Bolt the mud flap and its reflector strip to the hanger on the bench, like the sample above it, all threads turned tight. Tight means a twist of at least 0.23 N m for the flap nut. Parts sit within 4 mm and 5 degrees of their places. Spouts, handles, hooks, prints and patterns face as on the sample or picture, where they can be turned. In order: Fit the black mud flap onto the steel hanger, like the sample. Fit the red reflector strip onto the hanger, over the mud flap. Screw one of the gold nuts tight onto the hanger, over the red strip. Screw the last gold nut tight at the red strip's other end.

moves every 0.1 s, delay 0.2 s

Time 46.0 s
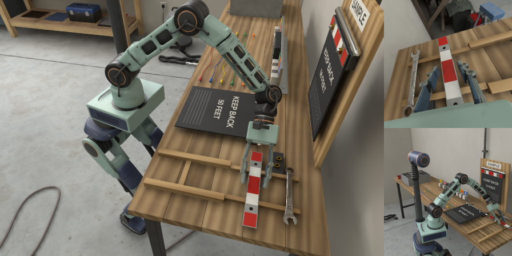C542 R549678385481567428403500525057e500575461

hold
R500500500500500500472
hold
hold
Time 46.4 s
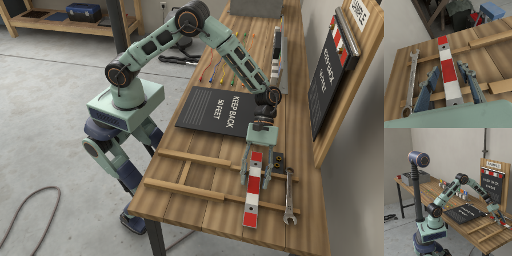C542 R549679385481567428403500525054e500576461

hold
hold
hold
hold
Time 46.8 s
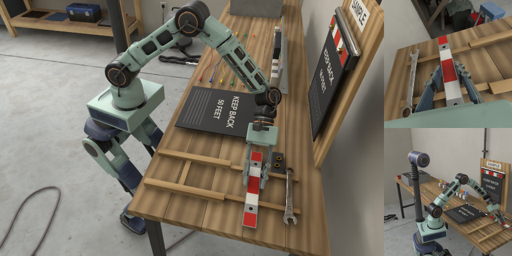C542 R549679385481567428403500525040e500576461

hold
R500496501
R500492502
R501484506
